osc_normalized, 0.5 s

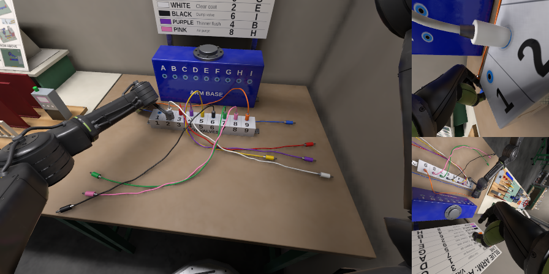R 634 -161 475, 80 -2 -60, -39 74 -54, 15, tips 15 26 124, 15 68 125, 6 44 74, -10 40 66, -21 39 60. L 720 172 14, 25 60 -76, -93 37 0, 2, tips 15 -34 125, 15 -60 127, 7 -43 74, -9 -40 66, -21 -39 59. Base. Head -8 49. Camera 102 -11 504, 65 -9 -75, -14 -99 0

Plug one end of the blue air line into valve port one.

[0.000, 0.000, 0.000, 0.000, 0.000, 0.000, 0.71, 0.000, 0.000, 0.000, 0.000, 0.000, 0.000, 0.000, 0.000, 0.000, 0.000, 0.000, 0.000, 0.000, 0.000, 0.000, 0.000, 0.000, 0.000, 0.000, 0.000, 0.000, 1.00, 0.026, -0.160, -0.081, 0.034, 0.145, -0.080, 0.000, -0.001, -0.033, -0.003, 0.001, -0.032, 0.005, 0.001, -0.016, 0.000, 0.000, 0.000, 0.000, 0.000]
